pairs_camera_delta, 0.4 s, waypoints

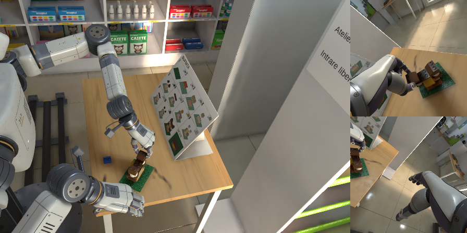R -161 255 794, -12 68 72, 96 -10 26, 96, tips 15 -12 123, 21 106 124, 4 106 125, -13 107 122, -28 104 102. L -130 147 1113, -12 68 73, -91 -36 19, 15, tips 15 -26 124, 16 -67 125, 7 -45 63, -10 -41 56, -21 -41 51. Base. Camera 1035, 12 -68 -72

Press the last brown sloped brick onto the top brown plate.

R: position x=+0 y=+0 z=+0 thumb thumb_x=+0 thumb_y=+0 thumb_z=+0 | L: position x=-1 y=+2 z=+4 rotation rx=+0.9 ry=+0.9 rz=-1.4 grip=-14 thumb thumb_x=+2 thumb_y=-21 thumb_z=-7 index index_x=+3 index_y=+20 index_z=-7 middle middle_x=+0 middle_y=-1 middle_z=-1 ring ring_x=+0 ring_y=-2 ring_z=-1 little little_x=+0 little_y=-1 little_z=-1 | base forward=+0 left=+0 turn_left=+0.0
